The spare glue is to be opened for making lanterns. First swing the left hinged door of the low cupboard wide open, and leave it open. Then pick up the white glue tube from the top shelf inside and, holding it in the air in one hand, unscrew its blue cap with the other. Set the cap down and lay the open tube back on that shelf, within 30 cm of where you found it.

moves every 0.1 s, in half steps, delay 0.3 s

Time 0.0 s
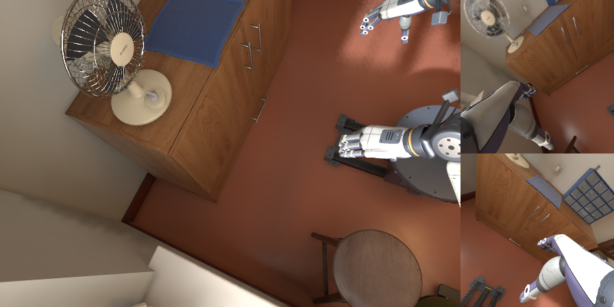C568 R590683407500600500409500541096t515488623i521606624m504606625r487607622l472604602e636641477 L563679316500600500591500459096t515512623i521394624m504394625r487393622l472396602e622678249

hold
B504500503
B513500510
B527500519
B541499528
B552498536
B559497542
B564496546
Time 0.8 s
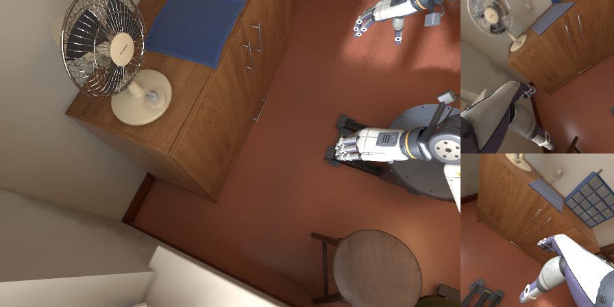C568 R583682406500600500407500538096t515488623i521606624m504606625r487607622l472604602e629641477 L559678314499600500593501462096t515512623i521394624m504394625r487393622l472396602e620678249

B566493547
B564490546
B558489542
B550490536
B539491529
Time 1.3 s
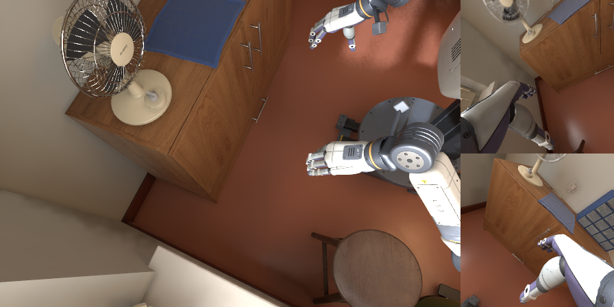C568 R546683402500600500402500522096t515488623i521606624m504606625r487607622l472604602e577641480 L538679307500600500598500478096t515512623i521394624m504394625r487393622l472396602e610678254

B527493520
B513496511
hold
hold
hold
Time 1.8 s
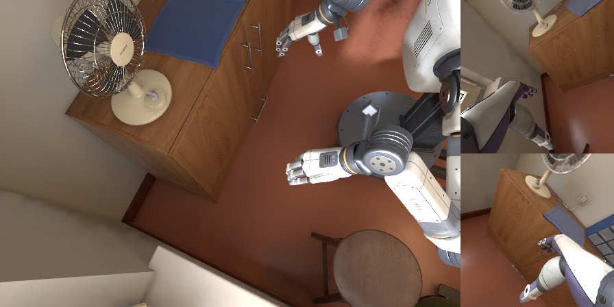C568 R528683399500600500401500513096t515488623i521606624m504606625r487607622l472604602e553641480 L529679305500600500599500487096t515512623i521394624m504394625r487393622l472396602e605678257

hold
hold
hold
hold
R500502500 L500502500
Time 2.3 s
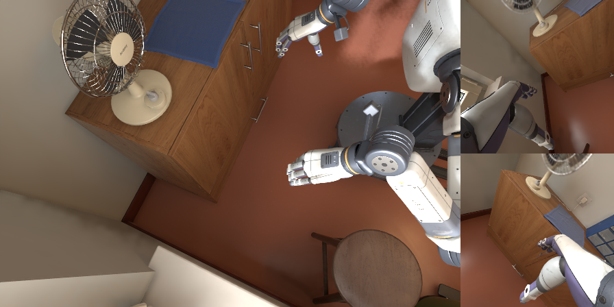C568 R528683399500600500401500512096t515488623i521606624m504606625r487607622l472604602e552641479 L530679304500600500599500488096t515512623i521394624m504394625r487393622l472396602e605678257

R500512500e500512500 L500512500e500512500
R500530500e500530500 L500530500e500530500
R500548500e500546500 L500548500e500546500
R500556500e500554500 L500556500e502556501
R500558500e500554500 L500558500e502558501
R500554500e500552500 L500554500e502554501
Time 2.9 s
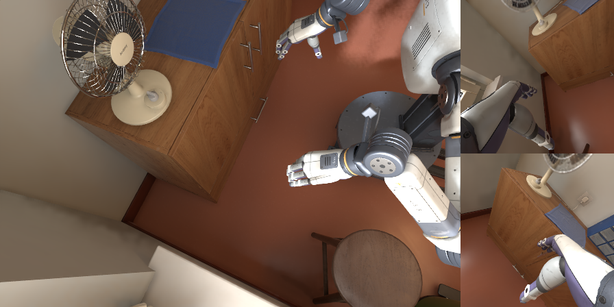C568 R528687399500600500401500512096t515488623i521606624m504606625r487607622l472604602e552644479 L530683304500600500599500488096t515512623i521394624m504394625r487393622l472396602e605681258

R500544500e500546500 L500544500e498544499
R500528500e500534500 L500528500e496528498
hold
hold
hold
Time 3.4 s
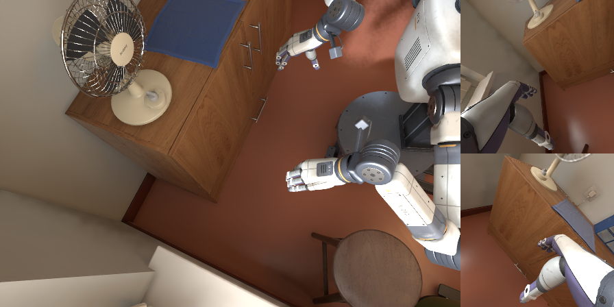C568 R528700399500600500401500512096t515488623i521606624m504606625r487607622l472604602e552658479 L530696304500600500599500488096t515512623i521394624m504394625r487393622l472396602e606696258

hold
hold
hold
L500500500e495508502
Le489514504
Le486520507
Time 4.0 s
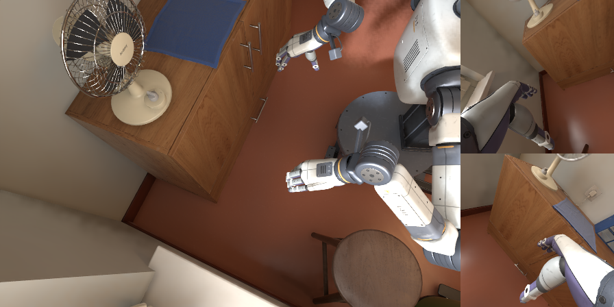C568 R528700399500600500401500512096t515488623i521606624m504606625r487607622l472604602e552658479 L530696304500600500599500488096t515512623i521394624m504394625r487393622l472396602e605696258

R499496502 L498502504t500494501i500506501m500507500r500507500l500505503e486518507
R505486509e510472511 L496506518505498502500t500489501i500512501m500512500r500512500l500509505
R509474519e519458522 L493514536510496502500t500487501i500514501m500512500r500512500l501509504
R512460527e523458528 L489520554516494503500t500488500i500511500m500512500r500512500l501510504
R514454533e523470532 L481524566520492505500t500488500i500511500m500512500r500512500l500508503
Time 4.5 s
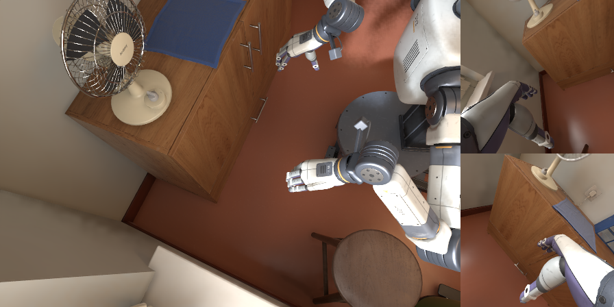C568 R528700399500600500401500512096t515488623i521606624m504606625r487607622l472604602e552658479 L529697305500600500599500488095t515508624i521399625m504398625r487398622l472398604e603699259

R517448536 L469528578525492507500t500488500i500511500m500512500r500512500l500516502
R517448536 L461528581527490508500t500488500i500511500m500512500r500512500
R513454530e526470529 L463524578525492507500t500489500i500512500m500512500r500512500l500510499
R509466524e527464523 L465522568524492506500t500491500i500505500m500505500r500505500l500502499e484442493
R509472519e527464519 L468522562522492505500t500498500i500505500m500505500r500505500l500503500e472480503
